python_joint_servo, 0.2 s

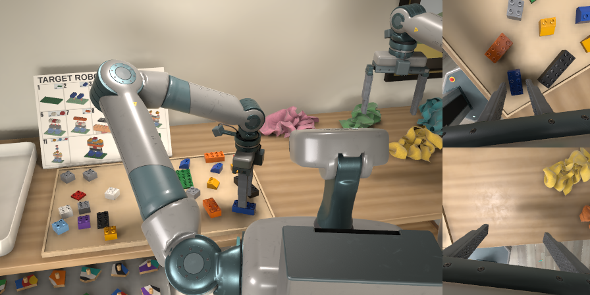R joints 134 29 -121 71 -53 97 -146, 654 -261 259, 0 0 -100, 0 -100 0, 128. L joints 129 32 -122 121 115 -68 152, 491 143 54, 0 0 -100, 97 -23 0, 46. Torso joints 447. Base. Camera -571 167 859, 85 3 -52, 4 -100 1
right.servo_j([2.344, 0.509, -2.114, 1.247, -0.919, 1.689, -2.550])
right.gripper.move(0.128)
left.servo_j([2.258, 0.550, -2.121, 2.109, 2.015, -1.182, 2.650])
left.gripper.move(0.046)
torso.move(0.447)
base.move(0.000, 0.000, 0.000)

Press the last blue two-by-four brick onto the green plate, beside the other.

right.servo_j([2.344, 0.510, -2.114, 1.248, -0.919, 1.689, -2.550])
left.servo_j([2.256, 0.552, -2.121, 2.111, 2.015, -1.176, 2.655])
